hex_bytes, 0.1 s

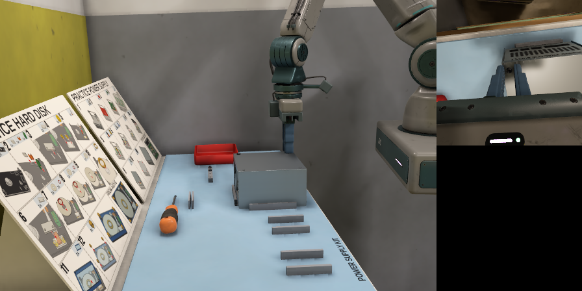R 159 259 1018, 0 100 0, 1 0 -100, 15. Base. Camera 369, -1 24 97, 100 3 0

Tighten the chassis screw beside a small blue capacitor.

800800800800800800DDF800800800
